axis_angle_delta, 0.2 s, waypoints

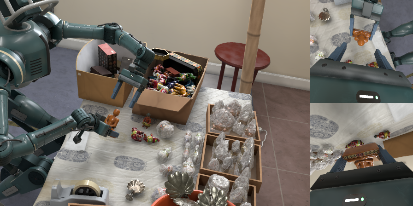R 453 -121 661, 35 70 -62, -89 45 1, 86. L 489 -43 762, -26 -55 -80, -89 45 -2, 84. Camera 746 -1552 1717, -7 85 -53, 98 16 13

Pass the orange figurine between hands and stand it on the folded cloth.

right position: 0.0 0.2 0.2; rotation: 0.62 -0.76 0.20 0.7; gripper: 7.6
left position: 0.3 -0.4 -0.1; rotation: -0.42 0.21 0.88 0.9
